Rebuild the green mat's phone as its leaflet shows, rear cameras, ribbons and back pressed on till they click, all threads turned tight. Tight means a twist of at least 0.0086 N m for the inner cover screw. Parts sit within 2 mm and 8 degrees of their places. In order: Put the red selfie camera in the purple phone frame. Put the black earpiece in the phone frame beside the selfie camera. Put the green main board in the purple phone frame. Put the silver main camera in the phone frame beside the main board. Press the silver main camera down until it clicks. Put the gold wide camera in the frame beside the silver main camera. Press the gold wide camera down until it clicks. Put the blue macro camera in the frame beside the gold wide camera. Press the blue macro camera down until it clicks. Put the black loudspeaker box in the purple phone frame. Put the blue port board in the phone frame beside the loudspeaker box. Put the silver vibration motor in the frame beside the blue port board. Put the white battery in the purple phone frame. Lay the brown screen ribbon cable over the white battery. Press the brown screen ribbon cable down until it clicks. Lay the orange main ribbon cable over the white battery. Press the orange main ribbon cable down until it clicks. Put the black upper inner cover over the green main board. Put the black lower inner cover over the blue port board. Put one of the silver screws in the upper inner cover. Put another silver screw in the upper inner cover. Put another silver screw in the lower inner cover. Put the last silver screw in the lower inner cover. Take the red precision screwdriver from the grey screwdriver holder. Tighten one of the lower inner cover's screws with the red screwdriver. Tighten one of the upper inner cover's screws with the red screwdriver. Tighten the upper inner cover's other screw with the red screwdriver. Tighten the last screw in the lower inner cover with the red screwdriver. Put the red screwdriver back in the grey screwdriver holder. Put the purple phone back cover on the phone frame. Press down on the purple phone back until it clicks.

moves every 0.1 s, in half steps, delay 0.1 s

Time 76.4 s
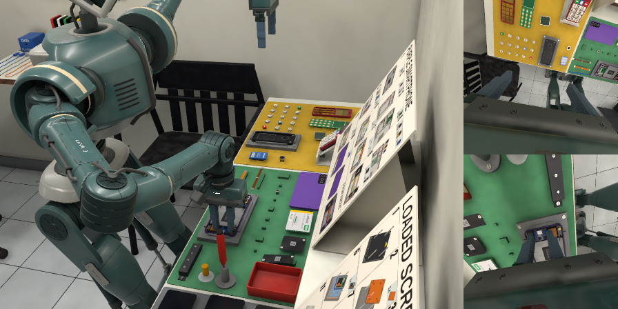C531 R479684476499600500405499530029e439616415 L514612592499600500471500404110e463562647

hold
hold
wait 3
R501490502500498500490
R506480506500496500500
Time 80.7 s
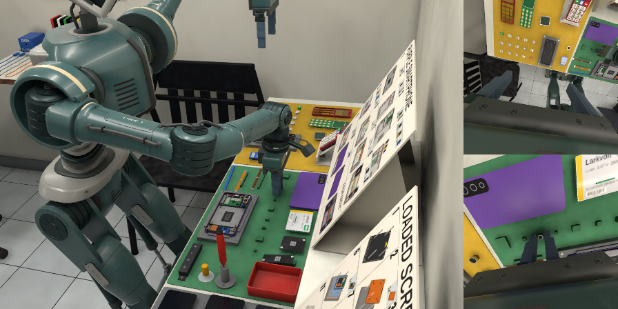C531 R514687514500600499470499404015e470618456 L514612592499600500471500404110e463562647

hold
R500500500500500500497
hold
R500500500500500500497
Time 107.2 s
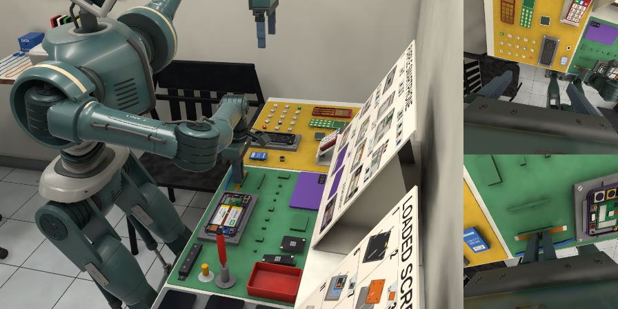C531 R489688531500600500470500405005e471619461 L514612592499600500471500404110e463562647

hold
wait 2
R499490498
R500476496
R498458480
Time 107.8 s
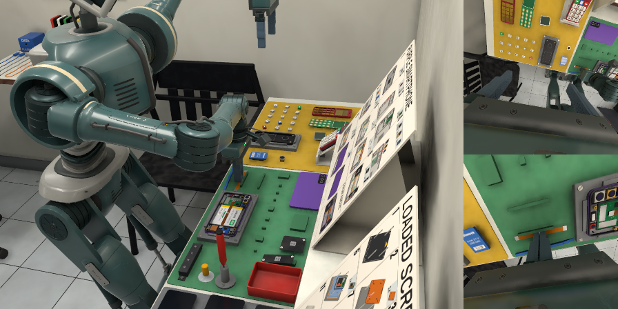C531 R489688531500600500470499405001e471619461 L514612592499600500471500404110e463562647

R496452458
R492466428
R488488402
R486500392
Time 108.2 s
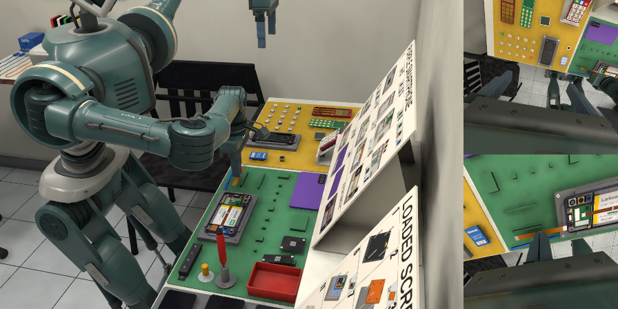C531 R488679522500600500470500405001e469614451 L514612592499600500471500404110e463562647

R486500392498500501500
R487500405
R489502416
R491504431
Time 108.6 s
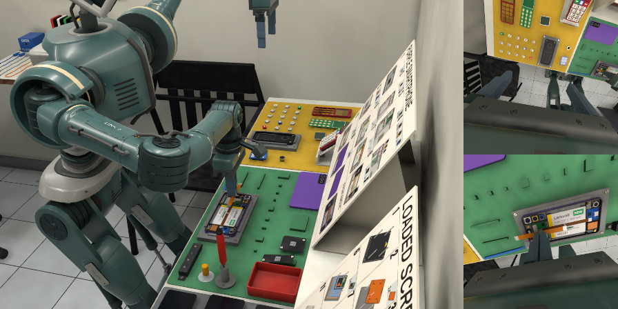C531 R485679500500600500470500405001e459612432 L514612592499600500471500404110e463562647

R494506448
R497510467
R498514485
R500510496
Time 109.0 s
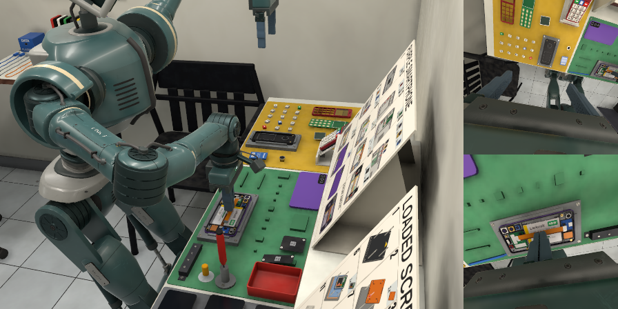C531 R483680489500600499470499405001e451611424 L514612592499600500471500404110e463562647

hold
hold
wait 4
R498504501
R498508501
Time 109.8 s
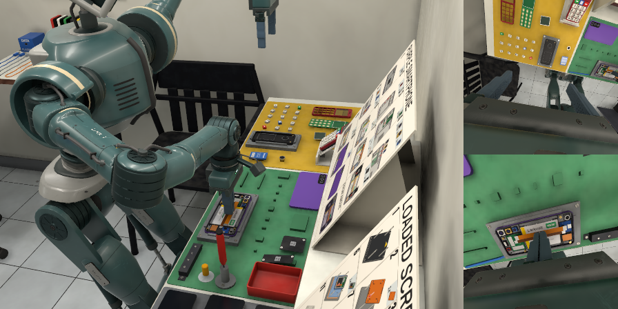C531 R483682488499600499470499405001e451612424 L514612592499600500471500404110e463562647

R497508502
R499506503
hold
R500502500
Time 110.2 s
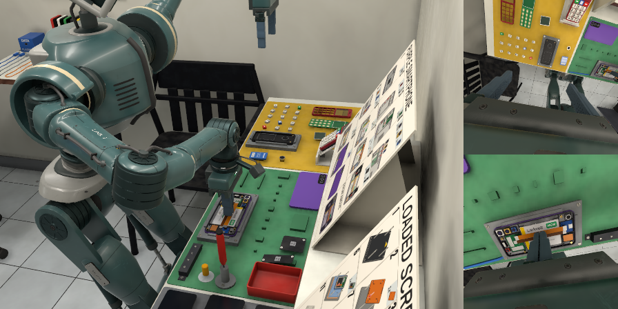C531 R482683489499600499470499405001e451613424 L514612592499600500471500404110e463562647

hold
hold
R500500500498500501510
R500500500498500501508
R500500500500500500500
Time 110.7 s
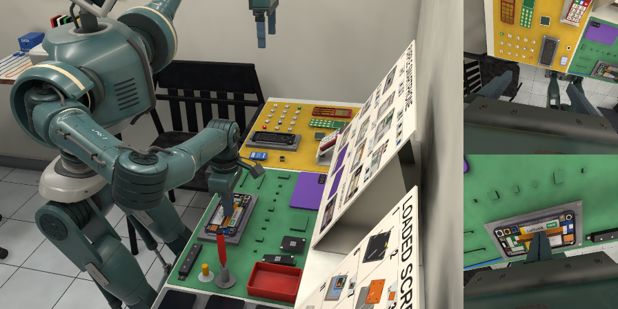C531 R482683489499600499470499405005e451613424 L514612592499600500471500404110e463562647

hold
hold
hold
R502498499
R506496499
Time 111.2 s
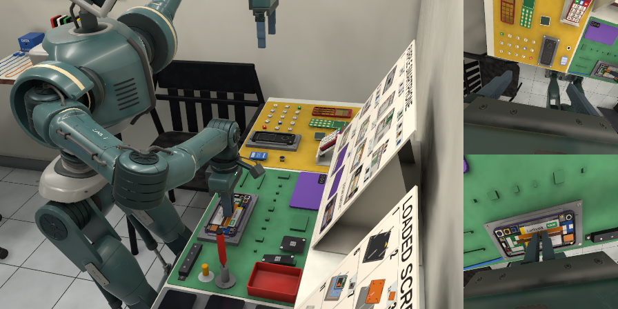C531 R482683489499600499470499405007e451613424 L514612592499600500471500404110e463562647

R512494497
R514496496
R511498496
R506500499
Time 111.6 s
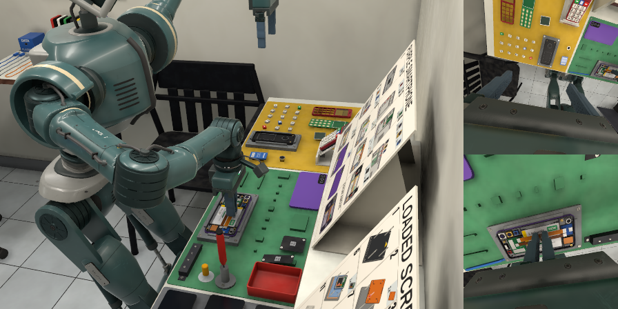C531 R485682488499600499470499405007e451612424 L514612592499600500471500404110e463562647

hold
R500500500
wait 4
R500504500
R500508500
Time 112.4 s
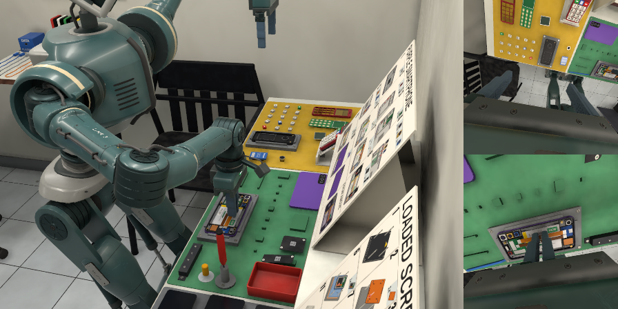C531 R485682488499600499470499405007e451612424 L514612592499600500471500404110e463562647

R500510500
R500512500
R500512500
R500516500
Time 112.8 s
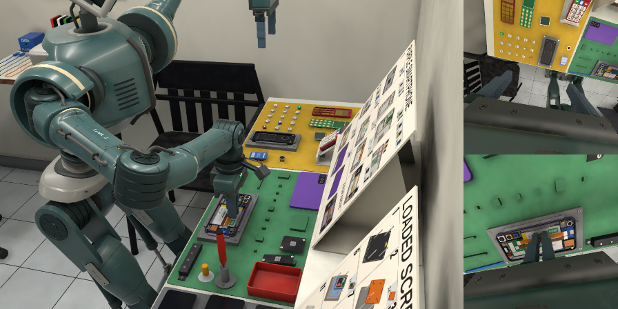C531 R485684488499600499470499405007e451613424 L514612592499600500471500404110e463562647

R500522500
R499526498
R500500500
hold
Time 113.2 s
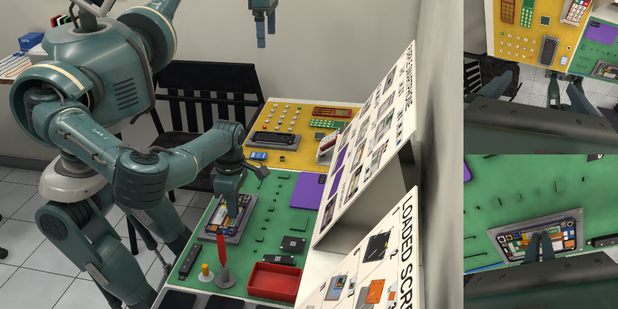C531 R485684488500600499470499405007e451613424 L514612592499600500471500404110e463562647

hold
hold
hold
hold
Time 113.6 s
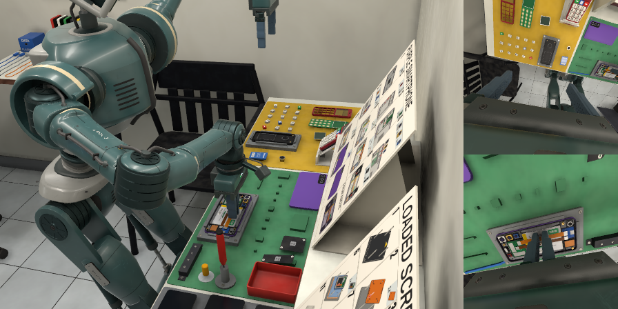C531 R485684488499600499470499405007e451613425 L514612592499600500471500404110e463562647

R499498498
R499494498
R500492500
R501494502
hold
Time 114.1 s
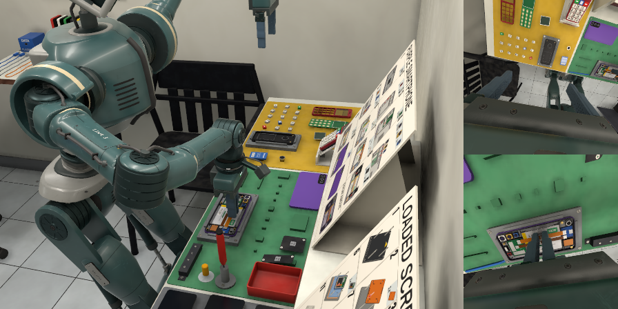C531 R485683488499600499470499405007e451613424 L514612592499600500471500404110e463562647

R500498500
hold
hold
R505492497500500500540
R511484491500500500540
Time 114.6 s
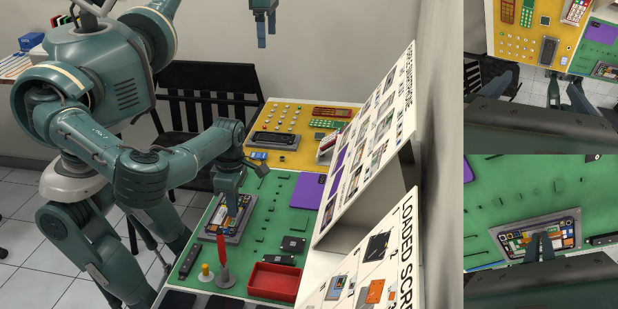C531 R485682488499600499470499405007e451612424 L514612592499600500471500404110e463562647

R531484477500500500540
R550492463500500500537
R566498451
R577502445502500499500
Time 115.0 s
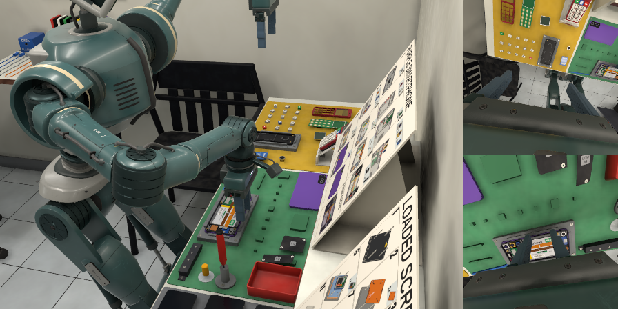C531 R493680482499600499470499405042e451611423 L514612592499600500471500404110e463562647

R580502443
R576502443
R568500450
R559502458502498499500
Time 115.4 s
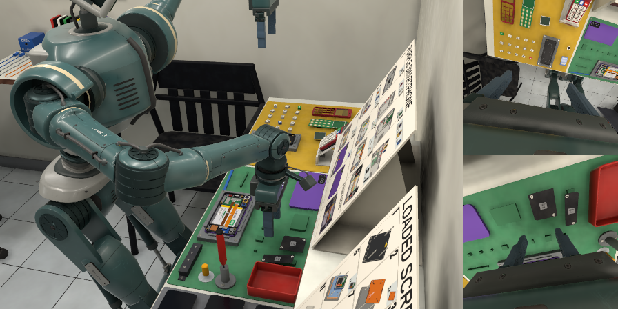C531 R509680469499600500470500405057e452611424 L514612592499600500471500404110e463562647

R544510469
R530518480
R516518488
R506516494
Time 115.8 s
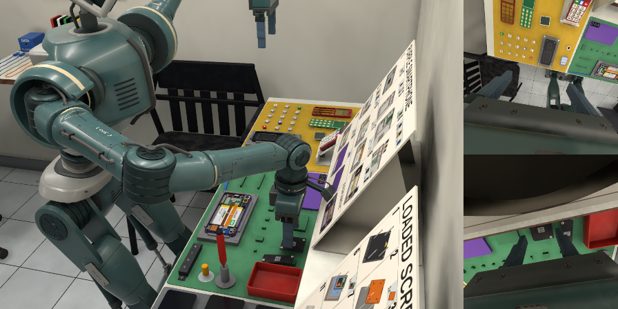C531 R518682463499600501471501404057e454612427 L514612592499600500471500404110e463562647

R502510499
hold
hold
hold
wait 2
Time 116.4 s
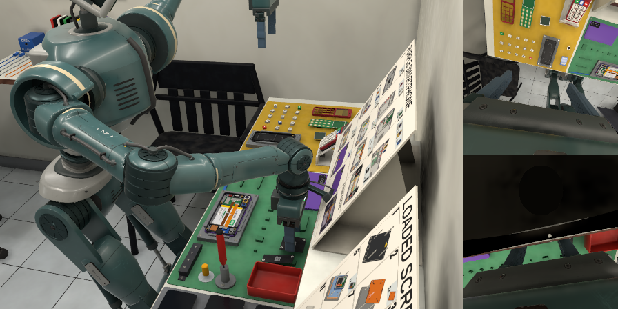C531 R518684463500600500471500404057e455613428 L514612592499600500471500404110e463562647

hold
R500506500
R500514500
R500516500499502498500
R500512500
hold
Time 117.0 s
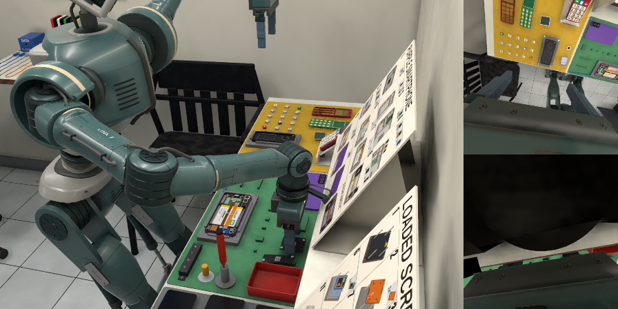C531 R518686463500600500470500405057e455614428 L514612592499600500471500404110e463562647

hold
hold
R500500500500500500497
hold
hold
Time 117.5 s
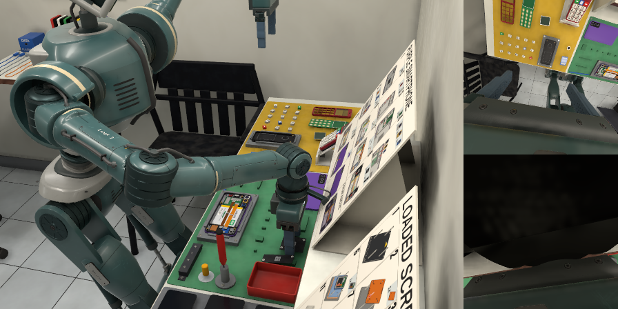C531 R518687463501600500470500405055e455615428 L514612592499600500471500404110e463562647

R500500500500500500497
hold
R500500500500500500497
hold
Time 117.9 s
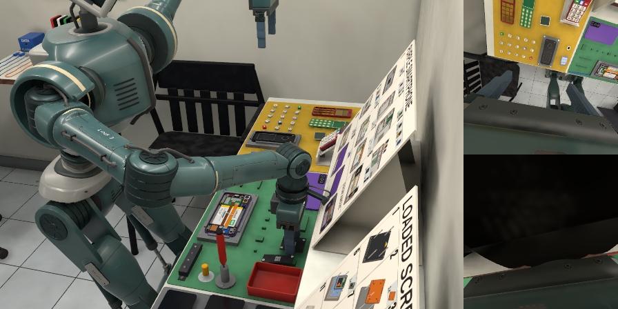C531 R518687463501600500470500405051e455615428 L514612592499600500471500404110e463562647

R500500500500500500497
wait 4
R500488500
R498476504
R487464517
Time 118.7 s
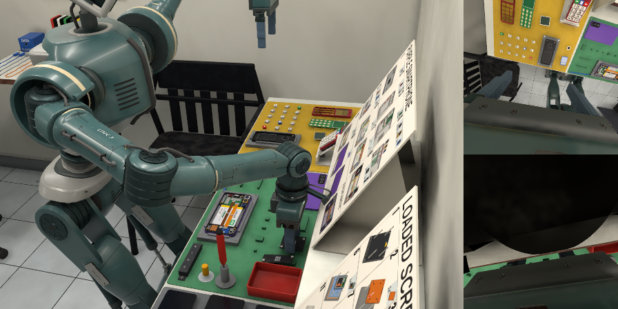C531 R518685463501600500470500405048e454614428 L514612592499600500471500404110e463562647

R469464535
R451474558
R438490572
R434498581e506494506
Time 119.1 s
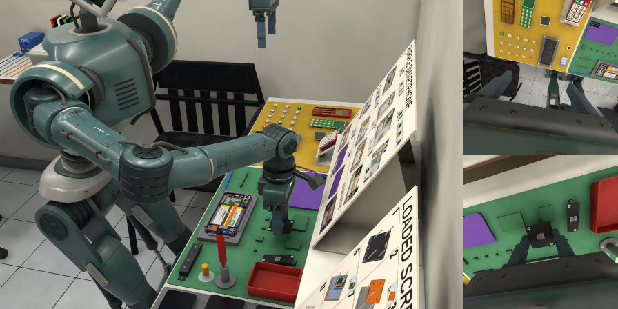C531 R510679472501600500470500405048e453611426 L514612592499600500471500404110e463562647

R433502582e513494513
R433500582
R433500579
R440500571
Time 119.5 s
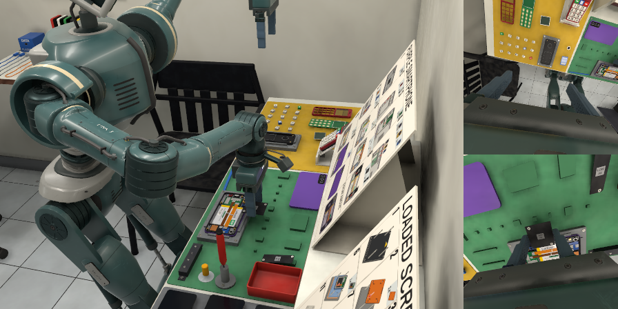C531 R497679490501600500470500405048e455610428 L514612592499600500471500404110e463562647

R446502562
R457504549
R469506537
R483510522
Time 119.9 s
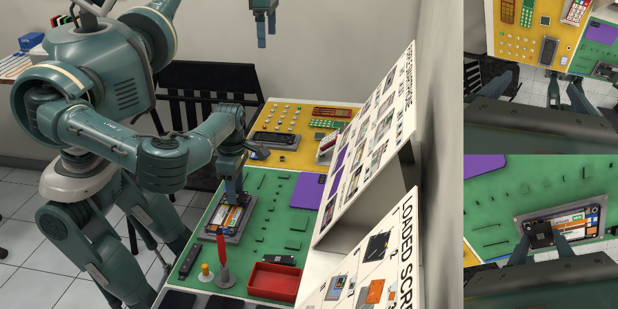C531 R486680502501600500470500405048e459612433 L514612592499600500471500404110e463562647

R492512510
R496510505
R498504501
hold
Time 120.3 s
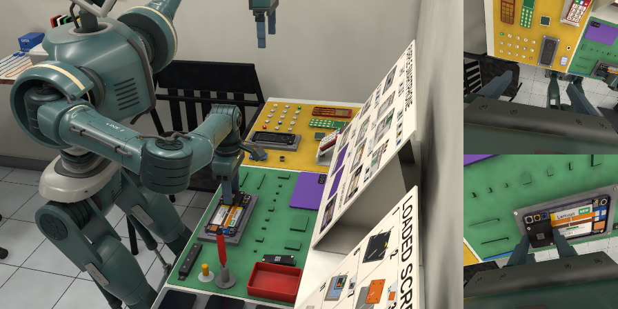C531 R484682504500600500470500405048e461613435 L514612592499600500471500404110e463562647

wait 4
R500504500
R500508500
R498510501
hold
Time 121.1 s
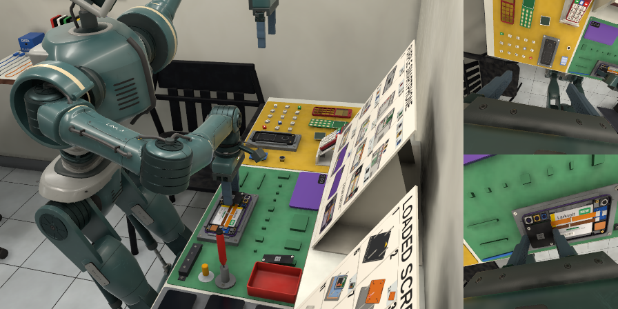C531 R484683504500600500470500405048e460614435 L514612592499600500471500404110e463562647

R501504502
hold
R500500500
hold
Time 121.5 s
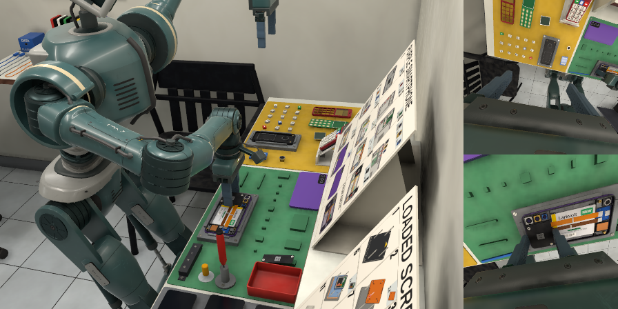C531 R484684504500600500470500405048e461614436 L514612592499600500471500404110e463562647

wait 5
R500500500500500500504
hold
hold
hold
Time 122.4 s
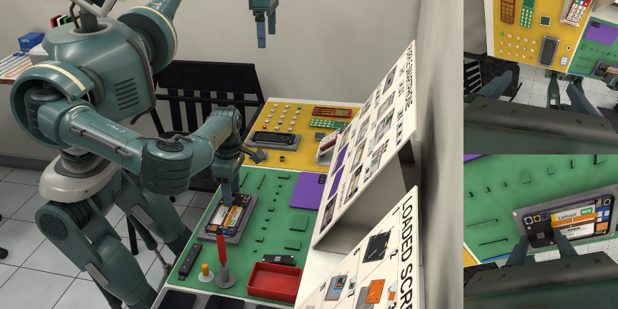C531 R484684504500600500470500405052e460614435 L514612592499600500471500404110e463562647

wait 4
R502490496500500500482
R506478487
R518480464
R529490439
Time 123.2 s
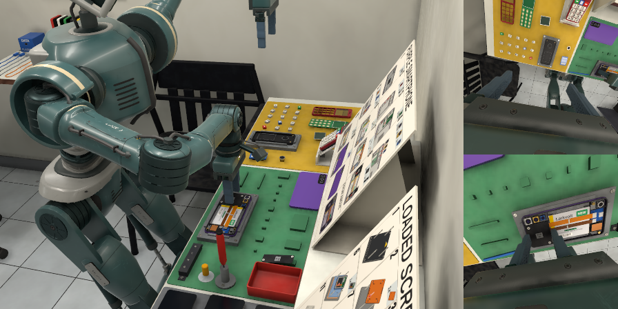C531 R485681503500600500470500405037e460613434 L514612592499600500471500404110e463562647

R540496415500502500500
R546498405
R548500401500502500500
R548502401
